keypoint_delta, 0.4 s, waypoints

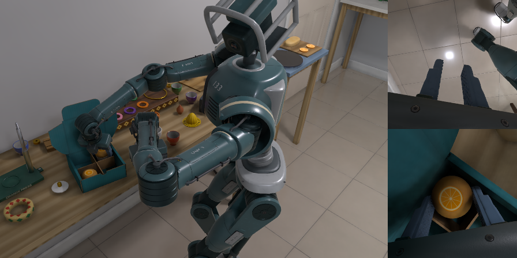R -327 927 1083, 7 92 38, 99 -1 -17, 55. L -116 828 862, 0 100 -2, 92 1 39, 28. Base. Camera 980, 2 59 80, 100 -4 0

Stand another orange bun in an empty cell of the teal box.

R500513501496500500504500499 L500500500 B500500500
